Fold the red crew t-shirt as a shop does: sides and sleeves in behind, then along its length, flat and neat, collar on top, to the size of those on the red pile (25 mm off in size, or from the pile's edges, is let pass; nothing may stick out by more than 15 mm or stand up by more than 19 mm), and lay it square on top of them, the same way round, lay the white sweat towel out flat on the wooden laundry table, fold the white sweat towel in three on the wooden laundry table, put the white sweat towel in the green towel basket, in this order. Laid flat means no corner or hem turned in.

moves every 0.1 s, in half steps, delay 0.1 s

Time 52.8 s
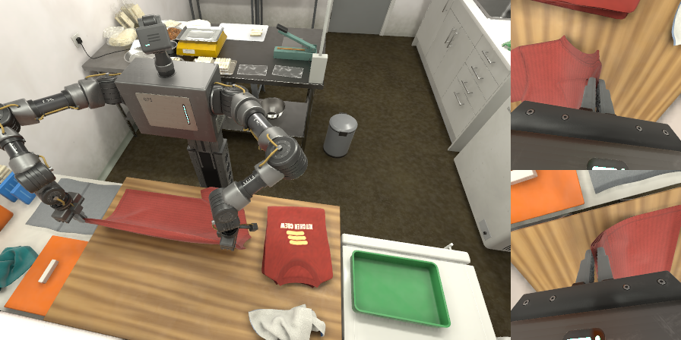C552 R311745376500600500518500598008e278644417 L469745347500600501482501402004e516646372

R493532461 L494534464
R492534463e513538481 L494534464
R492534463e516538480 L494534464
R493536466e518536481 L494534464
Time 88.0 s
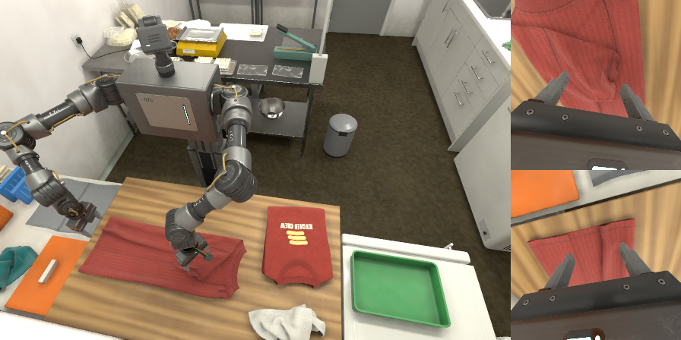C552 R315762377500600501518499598077e279662415 L432761339500600500432500426090e479658362

hold
hold
R497504484497500501492 L496502499498498499492
R493508466497500501477 L491506497498498499476
R488512445 L485512495
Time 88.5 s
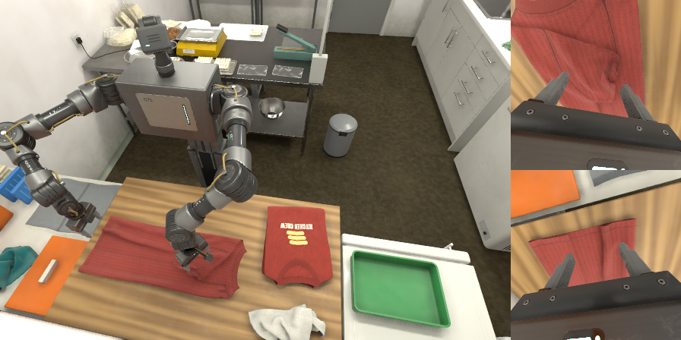C552 R314762376500600501518499598074e279662414 L432761339500600500433500426090e479658362

R485516431500500500473 L481516493500500500460
R480522414 L477522492500500500469
R480528403500500500473e567520450 L473526492500500500462
R477532398e582528443 L471530492
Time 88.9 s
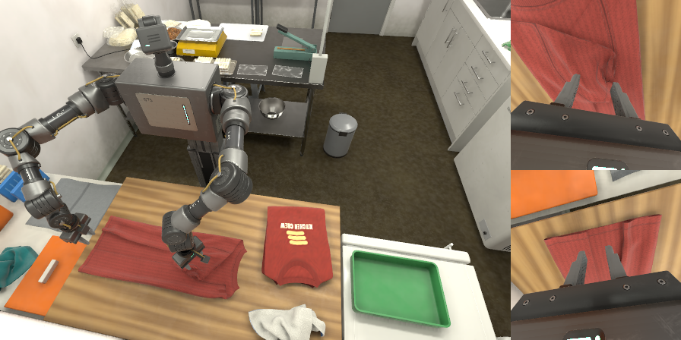C552 R311765363500600501518499598033e286665408 L429764338500600499433500426047e475661362

R477534398497500501481e596538441 L471532492500500500480
R480536414497500501500 L477536492
R487536431 L481534493
R492536457 L488536498
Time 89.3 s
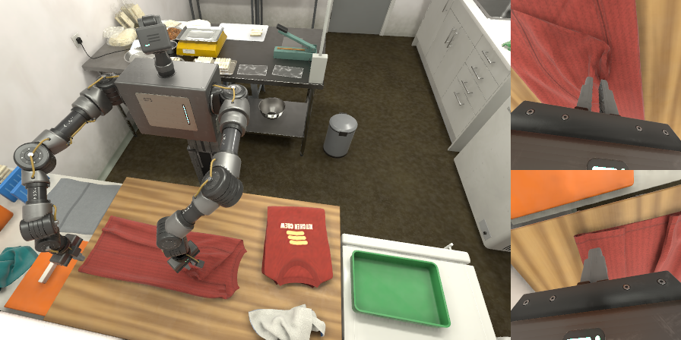C552 R307772343500600500518499598000e304672397 L423770336500600500433500426012e467666362

R496534477 L494534500
R496532492 L497534503
R497528497 L497528503500500500503
R499524497 L497524501
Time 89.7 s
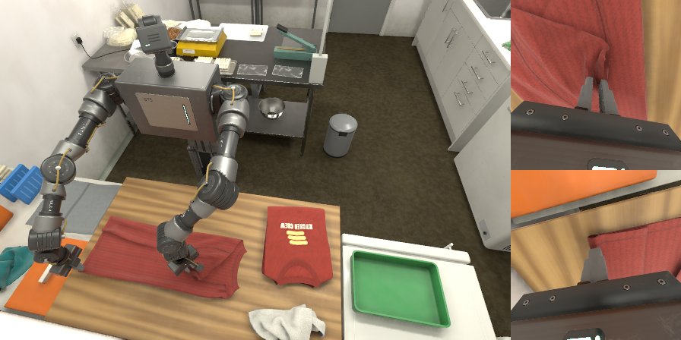C552 R306778337500600500518500598000e318682394 L422777336500600500433500426012e464672363

R499518497 L498520499
R500514500 L501514498500500500496
R500508500 L502510501
R502506501 L500506500498500499497
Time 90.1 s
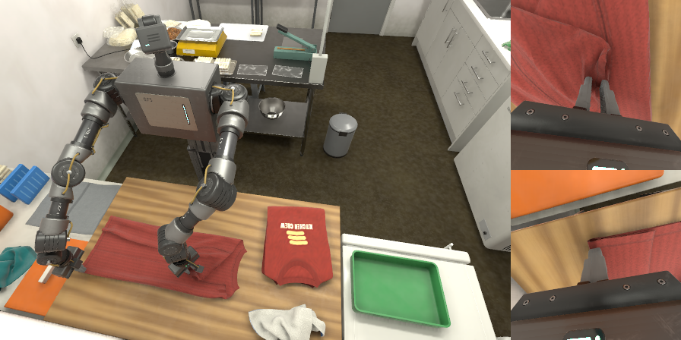C552 R306782337500600500518500598000e323687394 L421782336500600500433500426012e462676364

R500502500 L499502502498500499494
L499500502500500500504
hold
hold
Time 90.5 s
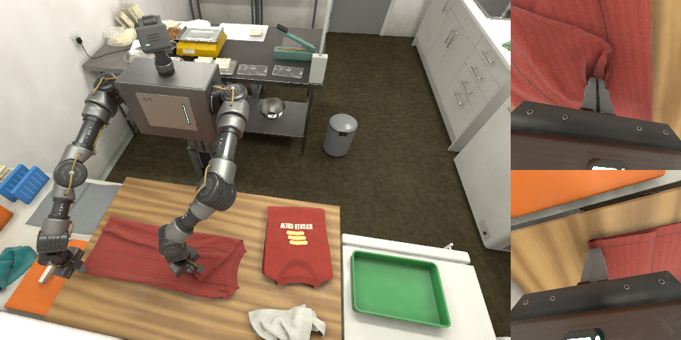C552 R306783337500600500518500598000e323688394 L421782336501600500433500426005e462676364

hold
hold
R500502500 L500500500
R500504500 L500504500
R502508501 L500508500
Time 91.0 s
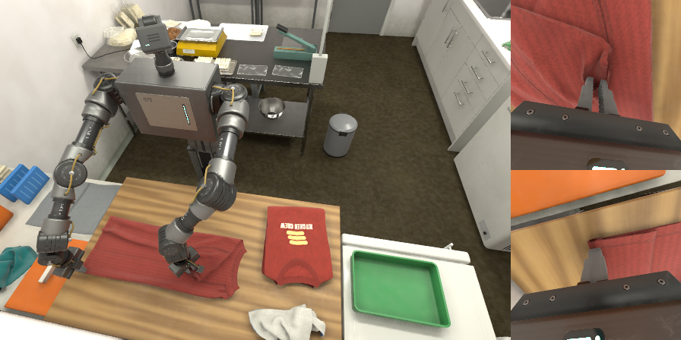C552 R306783337500600500518500598000e324688394 L421782336500600500433500426011e462676364

R500508500 L500508500
R499510502 L500508500
R498508499 L500508500
R500508500
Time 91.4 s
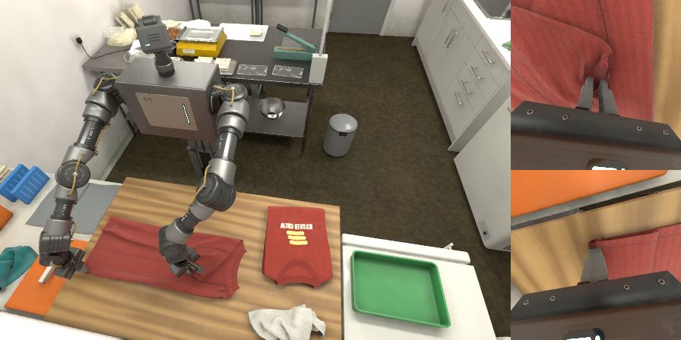C552 R306785337500600500518500598000e325690394 L421784336500600500433500426011e461677364

R500508500
L500506500
L500508500
R500508500
hold
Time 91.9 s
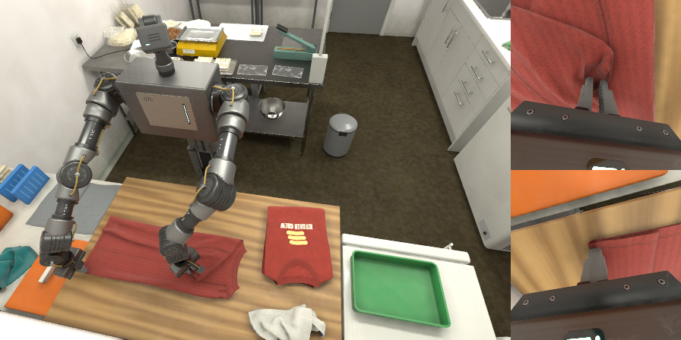C552 R306785337500600500518500598000e325691395 L421784336500600499433500426011e461678364

hold
R500502500 L500500500502502501500
R500494500 L500490500
R500484500 L503480499
R502476501 L503474497
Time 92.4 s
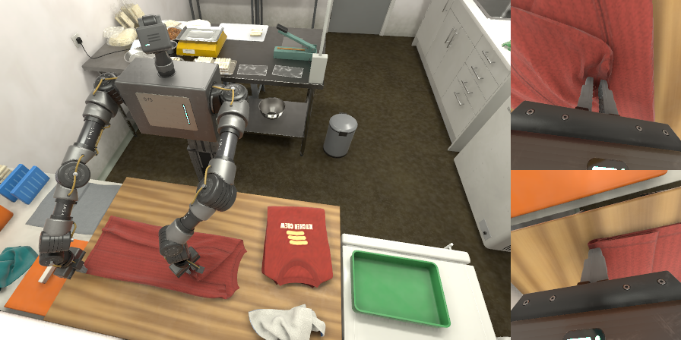C552 R306784337500600500518500598000e325690394 L421783336500600500432500426011e462677364

R511474500 L509474493
R527480497 L515482488500500500503
R560488488 L526490475500500500503
R589498483 L536496464500500500503
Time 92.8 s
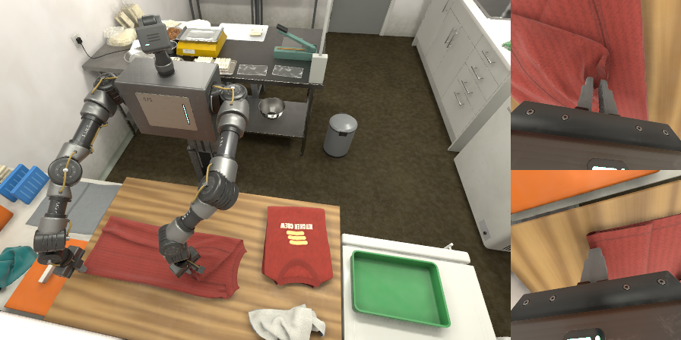C552 R309780336500600500518500598000e322685393 L423779334500600500432500426011e464674363

R585502484 L534502465500500500495
R558506491 L525506477
R527514497 L512514491
R508522501 L503518497
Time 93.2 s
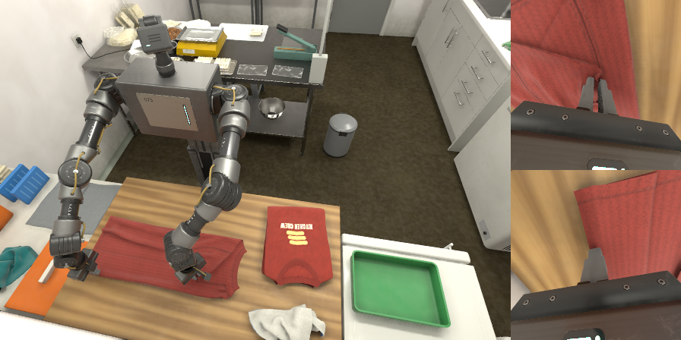C552 R324780334500600500518500598000e331685392 L429779328500600500432500426009e466674363

R500520500 L498522499
R501516498 L500518500
L501512498
hold
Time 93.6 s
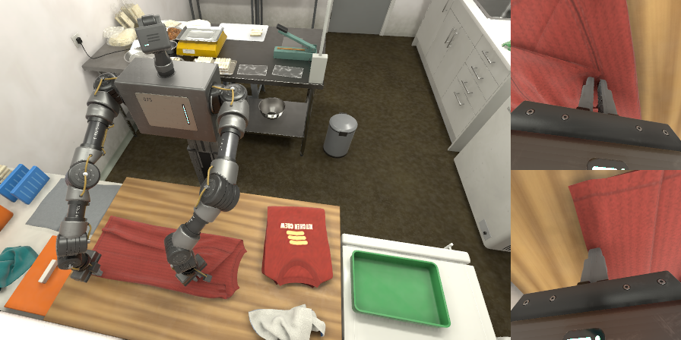C552 R324784334500600500518500598000e335689392 L429783328500600500432500426009e465677364

hold
L499500502
hold
hold
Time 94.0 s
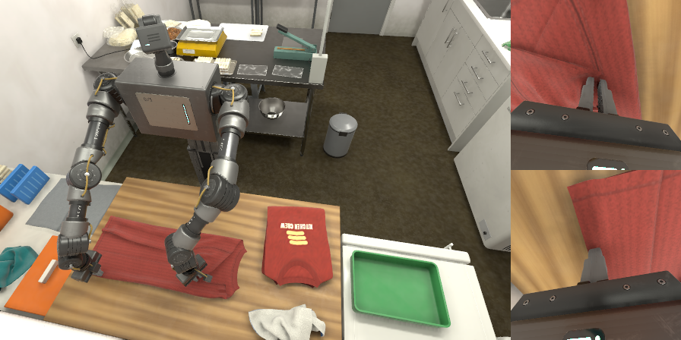C552 R325784334500600500518500598000e336690392 L429783328500600500432500426009e464677364

R500502500
R500504500 L500502500
R500506500 L500504500
R500508500 L500508500
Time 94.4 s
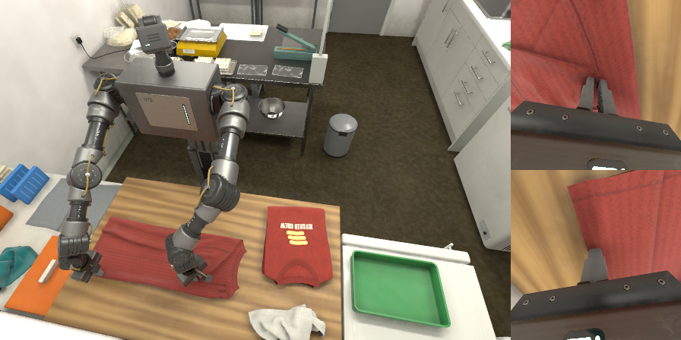C552 R325784333500600500518500598000e336690392 L429783328500600500432500426009e464677364

R500510500 L500508500
hold
L500508500
hold
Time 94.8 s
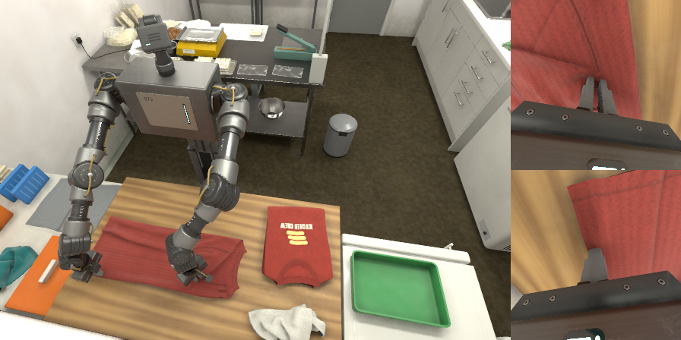C552 R325785333500600500518500598000e337691393 L429784328500600500432500426009e464678364

hold
R500510500 L500508500
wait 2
R500502500503498499500 L500502500502500501500
R502496501503494499500 L500496500
R500490500500492500500 L500490500
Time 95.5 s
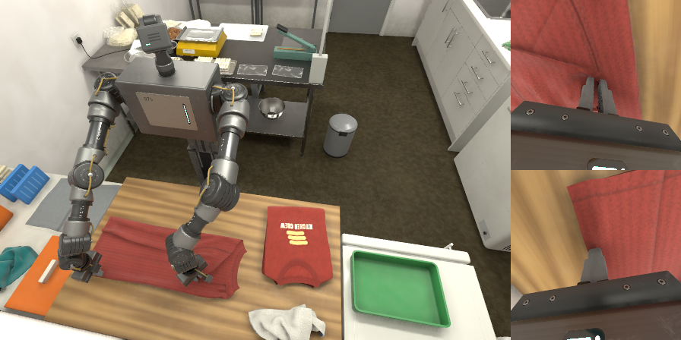C552 R325785334500600500518500598000e337691393 L429784328500600500432500426009e464678364

R499484502500488500500 L500484500
R499478502500484500500 L501478503
R501474503500480500500 L501474503
R503468503500474500500 L502472501500502500500
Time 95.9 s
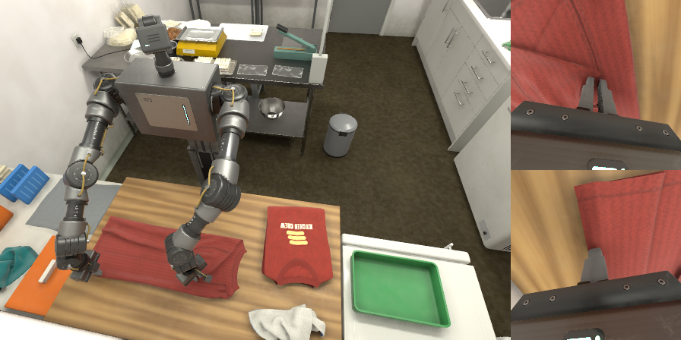C552 R324782334500600501510499600000e334687392 L429781328500600501432500426009e466676364

R503462503500468500510 L501470498500502500505
R507462505500464500507 L500470500
R506460506500462500508 L502470501500502500500
R508464507501462498500 L503472503
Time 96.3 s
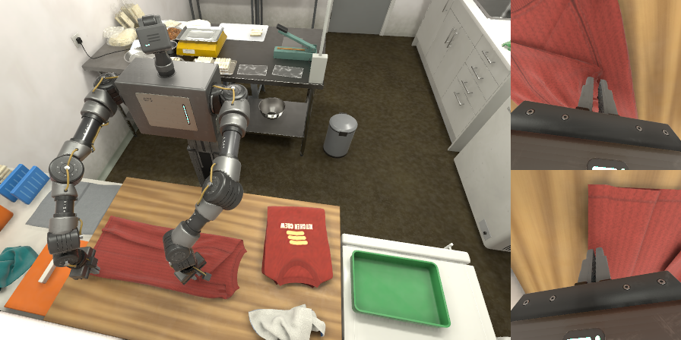C552 R325775334500600500489500599010e326678391 L430775328500600500432500427014e468671363

R511468506501462498505 L504472501
R512472507500462500500 L504474501
R514472509500462500503e480476501 L504476501500502500500
R514472509500462500500 L505476504
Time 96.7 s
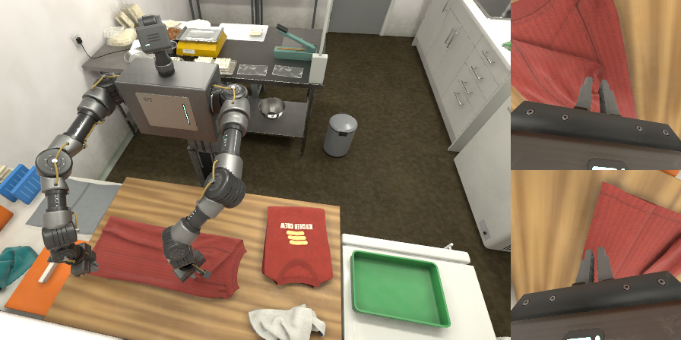C552 R327769335500600500463500593008e322670391 L430770328500600500431500428014e470667362

R517472511501462498500 L505474504500502500500
R519472511500462500500 L507474505
R521472512500464500503 L507474505500502500500
R523472513500464500500 L509476505
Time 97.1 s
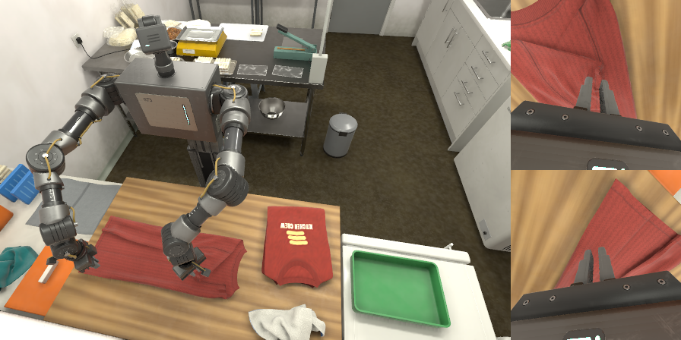C552 R330763337500600500440500580011e318664391 L431765329500600500430500429014e473664362

R525474513500462500500 L509478505502502501503
R527476514500462500500 L509476503502502501500
R529474515501462498504 L509476505500504500500
R531474515501464498500 L511478506
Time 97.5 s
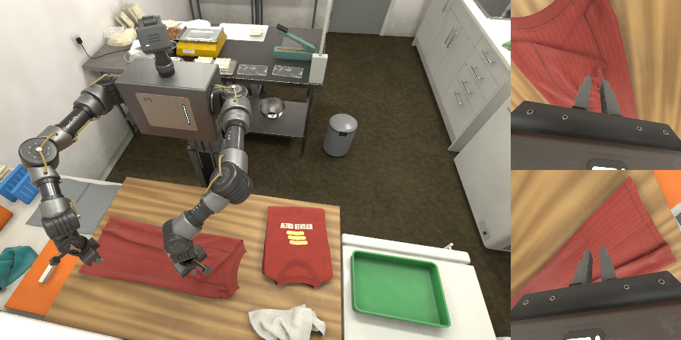C552 R335758340500600500421500562014e317658391 L433760330499600501429500429017e476660362

R532474516500464500500 L512478509
R536478517500462500500 L514476507500502500500e516474502
R538478518500462500503 L514478507
R537478520500462500500 L514478507500502500503
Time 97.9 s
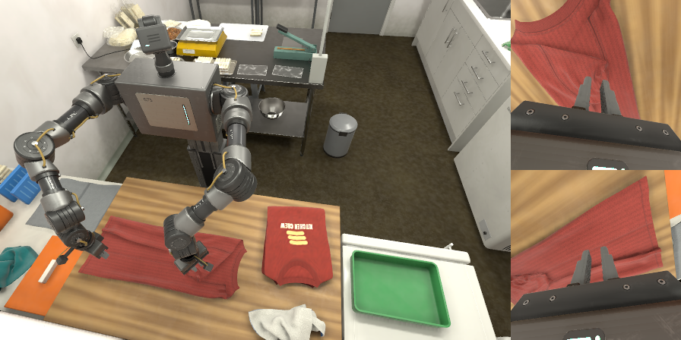C552 R342753343500600500408500540018e318652391 L435756331500600500428500431017e479656362

R537478520500462500500 L514478509500502500500
R541480521500462500500 L516480510
R543480522500462500503 L516480510500502500500
R547480523501462498500 L516480508502502501500
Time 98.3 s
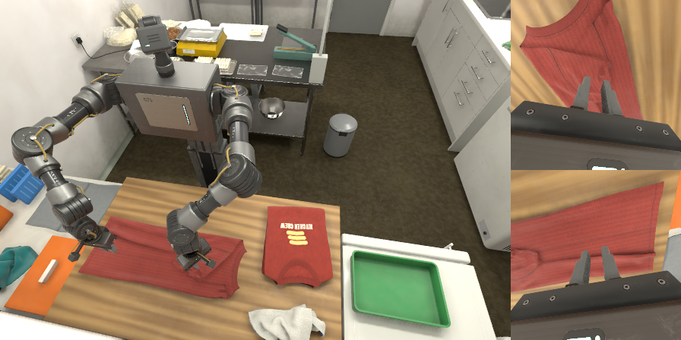C552 R349749347500600500401500514021e320647391 L438751333500600500427500432020e483652363

R547482523503462499500 L518480509502504501503
R549484524502462501500 L517482511
R551486525500462500500 L519482511500504500500
R552486525500462500500 L519484511
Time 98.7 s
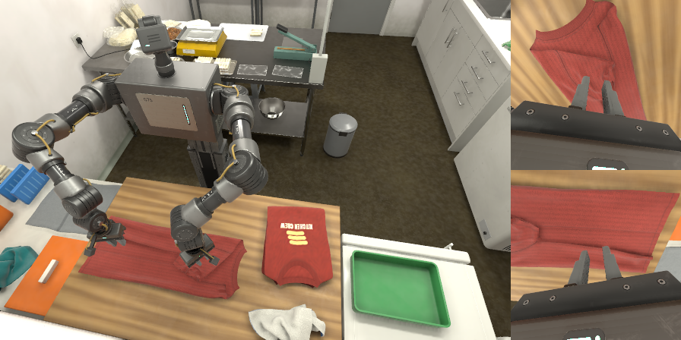C552 R359745352500600501401500488024e324642391 L441747334499600501426500433023e488649363

R554486526500462500503 L519484511501502498503
R558488527500462500500 L521484512501502498500
R556490527501462498500 L521484512500504500500
R552492525501466498500 L519486511
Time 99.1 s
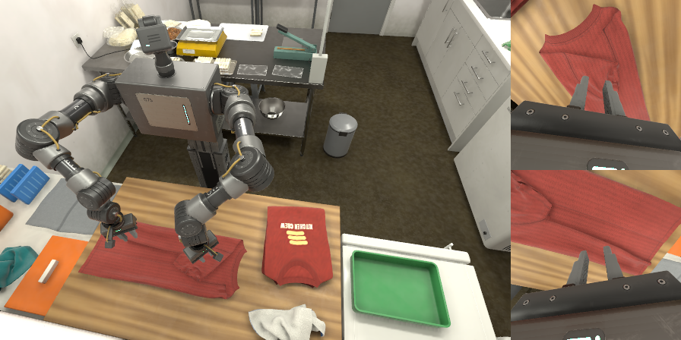C552 R370743357500600500407500462027e330639391 L445744337500600501424500434026e492647364

R549494524500470500500 L517488511500502500500
R541496521500476500500 L514492507
R534496517500480500500 L512492507500502500503
R525498513501484498500 L509494505
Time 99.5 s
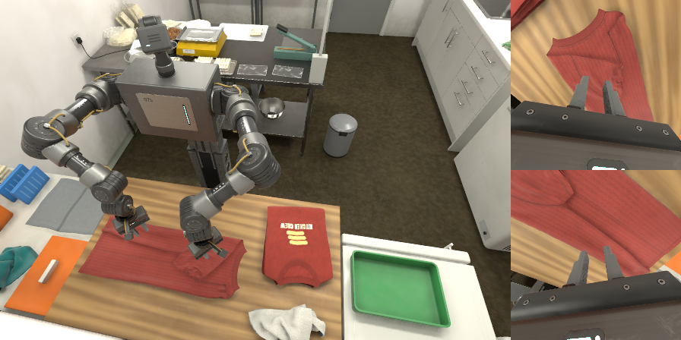C552 R379741362500600500418500443027e337637390 L449742339500600501423500436026e496645366

R518498509500488500500 L505496504
R509498505500494500500
hold
R500500500
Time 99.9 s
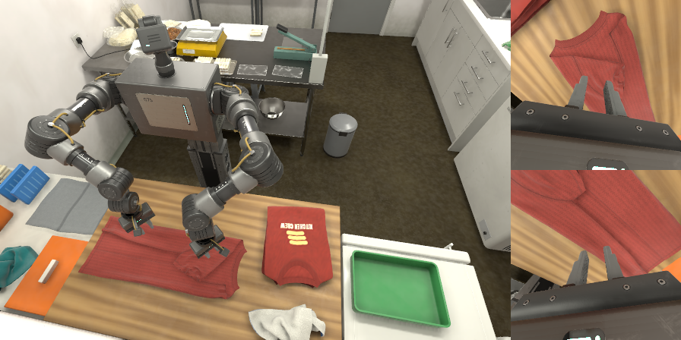C552 R383741363500600500423500436027e340636390 L450741339500600501423500436029e498644366

hold
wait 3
B500500503
B500500511
B500500523
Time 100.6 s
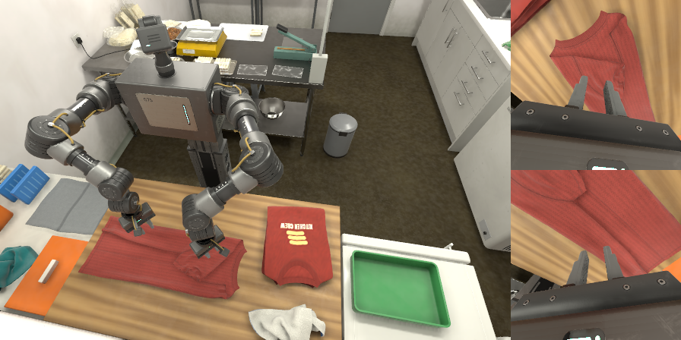C552 R384741363500600501423500436027e340636390 L451741339500600501423500436029e498644366

L504500501 B500500536
R506500500 L508500503 B500500547
B500500557
R504498501500498500500 B500500567
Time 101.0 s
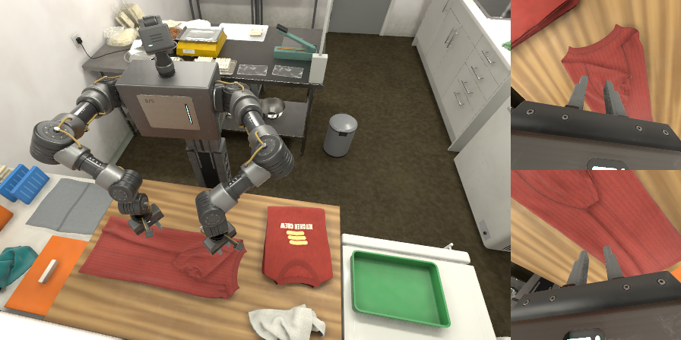C552 R395741361500600501429501430027e349636384 L464741344500600501429500429029e509644375

R501498503 L502498501 B500500573
B500500576
B500500579
R500500500 L501500503 B500500582
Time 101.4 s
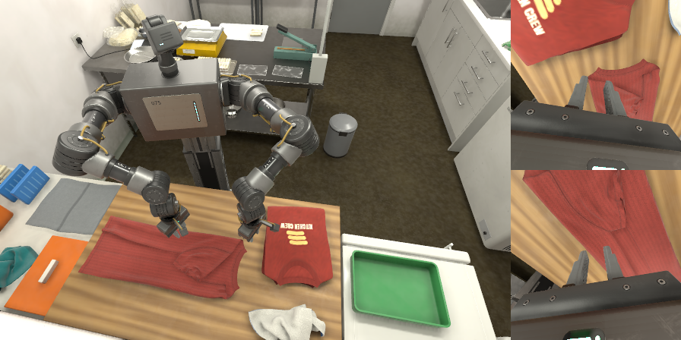C552 R421741360500600501446501416027e371636372 L492741357499600501445500416029e530644397

R502500501 B500500580
B500500577
B500500573
B500500565
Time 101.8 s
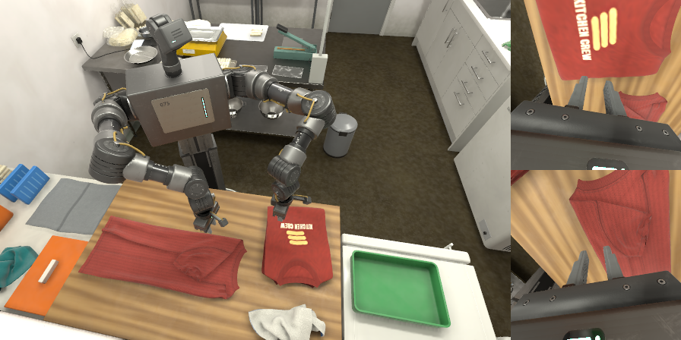C552 R451741365500600501467501406027e399636366 L521741379499600500466500406029e548644426

L496498499 B500500556
R496500499 B500500546
B500500536
R494500498 L497500497 B500500524
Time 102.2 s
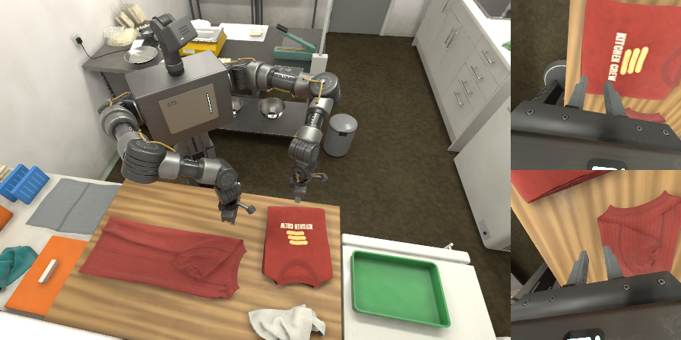C552 R471741373500600501483500401027e420636365 L537741399499600500482500402029e556644450

B500500511
R497498497500502500500 L495500496 B507500502
R497500497 B520500499
B536500500
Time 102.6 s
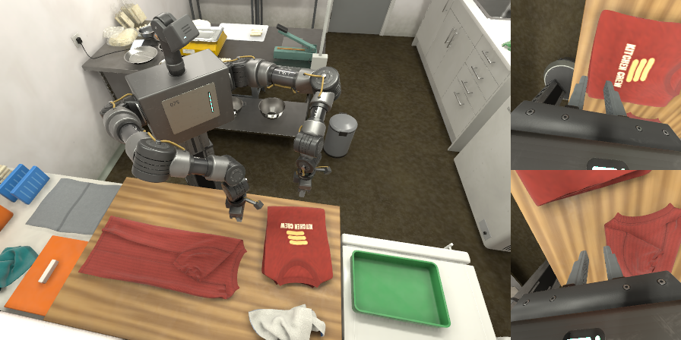C552 R475741376500600500487500401027e425636365 L541741404499600500487500401029e558644455

B545500501
B548500501
B542500500
B529500500
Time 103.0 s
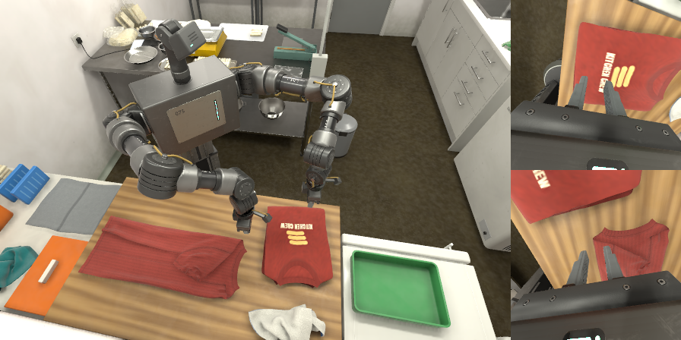C552 R485741360500600501487501401027e434636350 L550741388499600500487500401029e567644441

hold
B501500496
B499500490
B499500482
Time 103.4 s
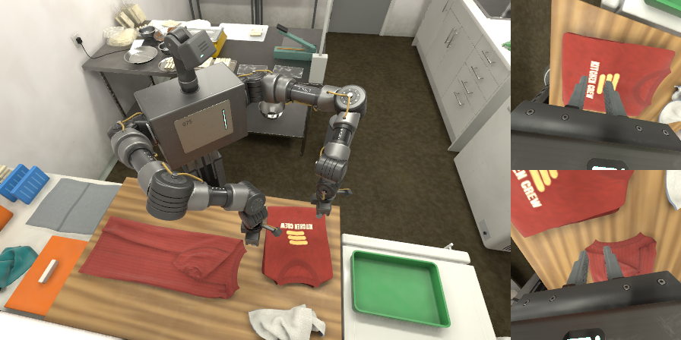C552 R490742352499600502486501401027e437635344 L555742380499600501487501401029e571644435

B499500475
R502504490 B499500468
R506512477 L508512477 B501500462
L507512479 B501500455
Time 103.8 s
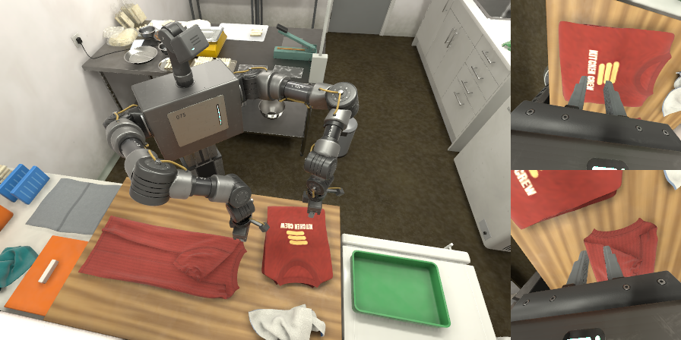C552 R479740353500600499480499402027e429636344 L546739377500600499480499402029e568644425

B501500449
B500500444
B500500439
B499500434
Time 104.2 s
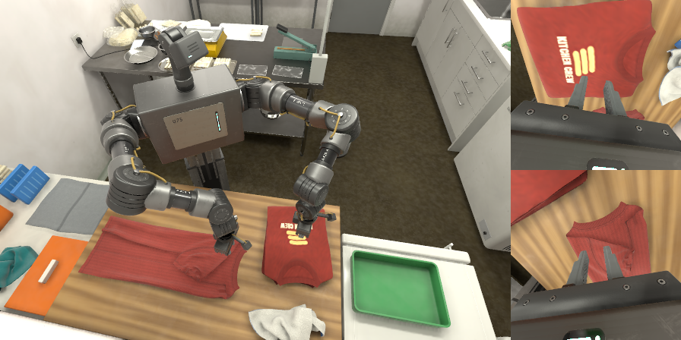C552 R464741343499600501466501406027e412636344 L534742357499600501466500406029e561644405

R499502496 L499502496 B500500429
B500500425
B500500422
R497498503 B500500419
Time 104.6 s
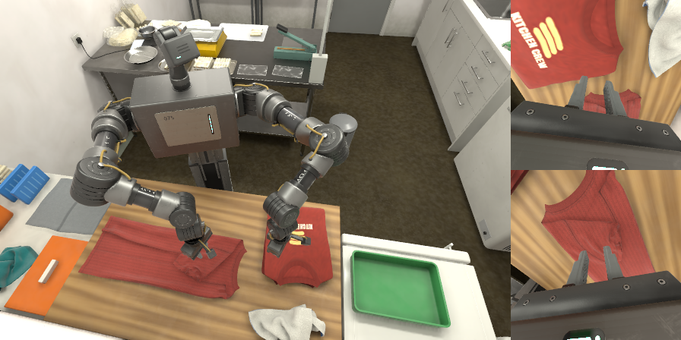C552 R438741339500600501448500415027e388636350 L509741338499600501448500415029e546644379

B500500416
B500500412
L498500499500502500500 B500500411
B500500411
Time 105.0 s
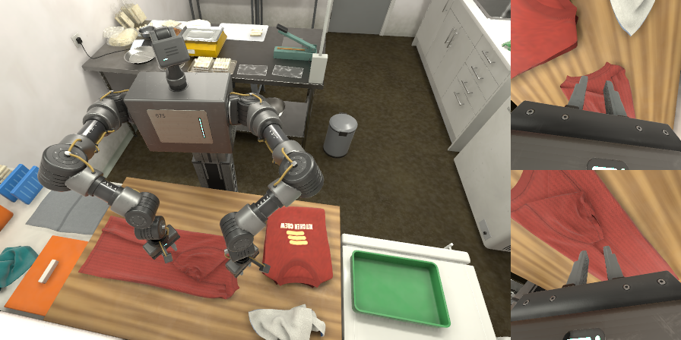C552 R407741340500600501429500430027e361636363 L476741322500600501429500430029e521644353

B500500412
B500500411
B500500413
B500500413
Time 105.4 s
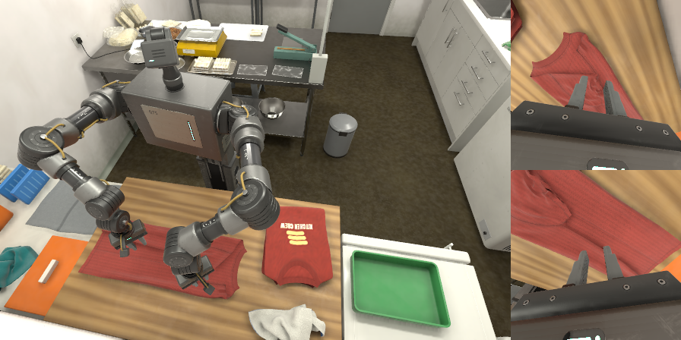C552 R376741349500600501413501450027e337636382 L438741314500600501413500451029e490644333

B500500415
B500500418
B500500421
B500500426
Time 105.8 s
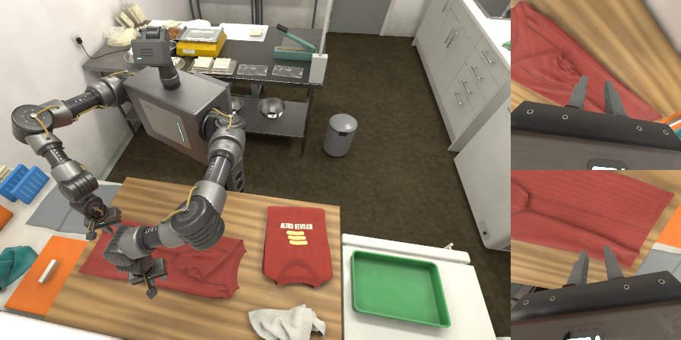C552 R349741365500600501404501473027e320636407 L401741316500600501404500474029e455644321

B500500430
B500500435
L503500499 B500500440
L503500499 B500500444
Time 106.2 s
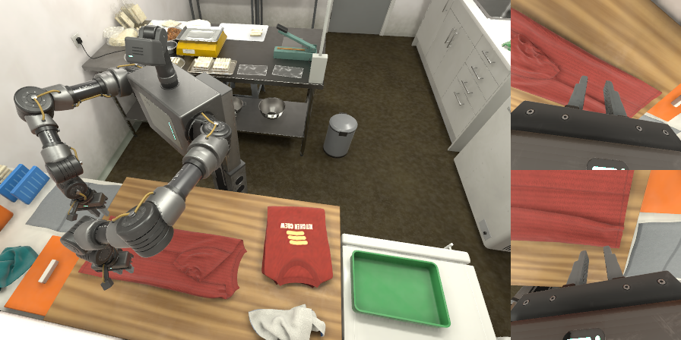C552 R330741383501600500400501493027e310636430 L371741325500600501400500494029e425644319

L503500499 B500500450
B500500457
R503500499 B500500463
B500500470
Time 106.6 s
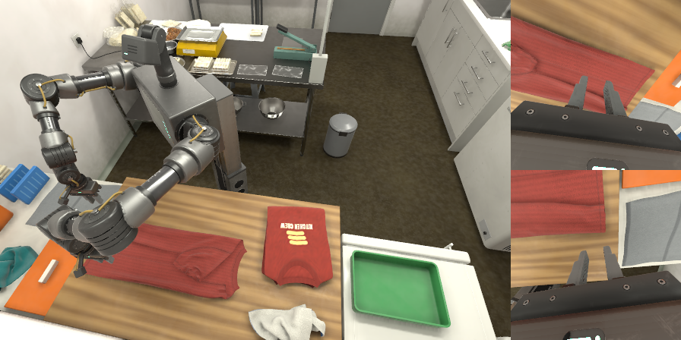C552 R319741398501600500400501508027e306636448 L351741334500600501400500509029e404644320

L503500499 B500500477
L503500499500498500500 B500500484
R501498498 L505500498 B500500491
hold
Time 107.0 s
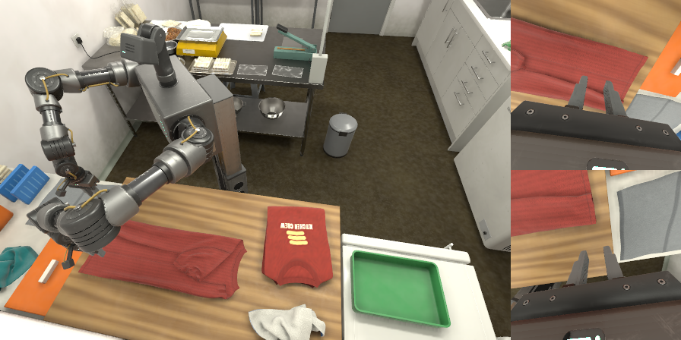C552 R315741406501600500401501515027e305636456 L342741340500600501401500515029e394644322

hold
R503500499
hold
hold
